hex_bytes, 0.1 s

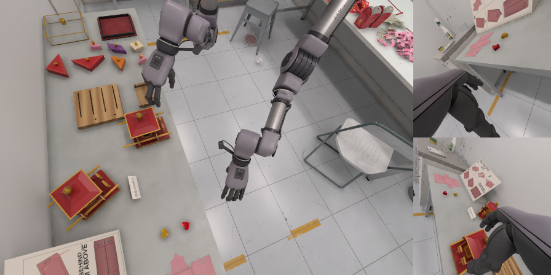R -91 522 402, 0 100 -1, -50 -1 -86, 75, tips 15 1 125, 25 91 125, 5 92 126, -11 40 66, -27 38 59. L 163 756 156, 0 100 0, 17 0 99, 96, tips 15 12 123, 26 -105 124, 5 -106 125, -16 -106 122, -40 -102 103. Base. Camera 1570, 9 90 42, 99 -10 0

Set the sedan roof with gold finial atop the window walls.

done
